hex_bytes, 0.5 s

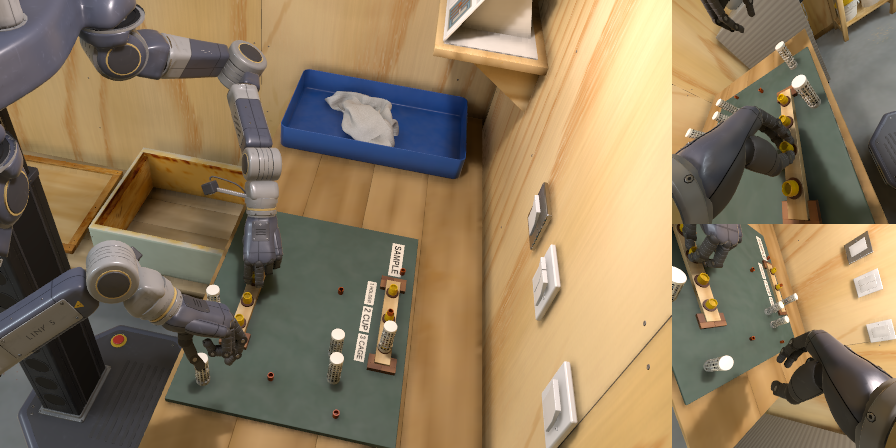R -117 831 503, 13 94 -30, 92 0 39, 29, tips 15 25 125, 24 69 125, 6 69 125, -10 40 66, -21 39 59. L -79 951 777, 0 100 0, -10 0 100, 7, tips 16 -35 124, 25 -56 125, 5 -58 124, -10 -43 56, -22 -42 51. Base. Camera 996, 7 71 70, 100 -10 0

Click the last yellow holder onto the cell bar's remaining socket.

800800800800800800B308008008008008008008008008008008008008008008008107FB7DC806805807FFF800800800800800800800800800800800800800800800800800800
